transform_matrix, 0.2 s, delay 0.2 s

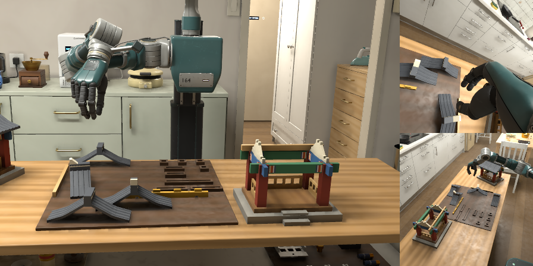R 673 -302 233, -1 -1 -100, 94 -33 -1, 30, tips 15 24 125, 23 69 125, 6 70 126, -9 40 66, -21 39 60. Base. Camera 1835 -147 480, -96 10 -25, 10 99 3
matrix: 0.332 0.943 -0.013 0.673 0.943 -0.332 -0.011 -0.302 -0.015 -0.009 -1.000 0.233; gripper: 0.030; thumb: 0.015 0.024 0.125; index: 0.023 0.069 0.125; middle: 0.006 0.070 0.126; ring: -0.009 0.040 0.066; little: -0.021 0.039 0.060
base: 0.000 0.000 0.000

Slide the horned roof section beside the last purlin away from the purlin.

matrix: 0.291 0.957 -0.015 0.666 0.957 -0.291 -0.011 -0.310 -0.015 -0.011 -1.000 0.225; middle: 0.006 0.070 0.125; ring: -0.010 0.040 0.066; little: -0.021 0.039 0.059
base: 0.000 -0.001 0.002
